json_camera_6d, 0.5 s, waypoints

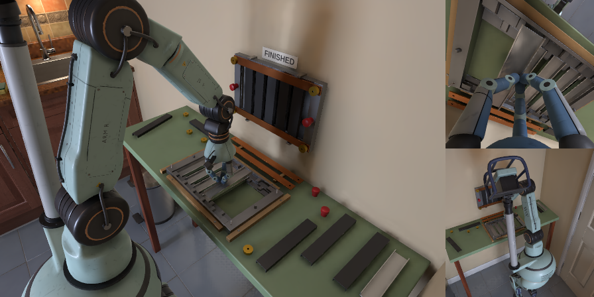R -3 95 896, 5 83 55, -64 -40 66, 0, tips 0 -9 147, 6 4 147, -6 4 146. Base. Camera 677, -2 -80 -59
{"arm": {"position": [-0.003, 0.095, 0.896], "rotation": [-0.767, 0.388, -0.511, -0.640, -0.400, 0.656], "gripper": 0.000, "thumb": [0.000, -0.009, 0.147], "index": [0.006, 0.004, 0.147], "middle": [-0.006, 0.004, 0.146]}, "base": [0.000, 0.000, 0.000]}

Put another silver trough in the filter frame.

{"arm": {"position": [0.013, 0.125, 0.896], "rotation": [-0.776, 0.379, -0.504, -0.628, -0.392, 0.672], "gripper": 0.000, "thumb": [0.000, 0.003, 0.140], "index": [-0.006, -0.006, 0.139], "middle": [0.007, -0.004, 0.137]}, "base": [0.000, 0.000, 0.000]}
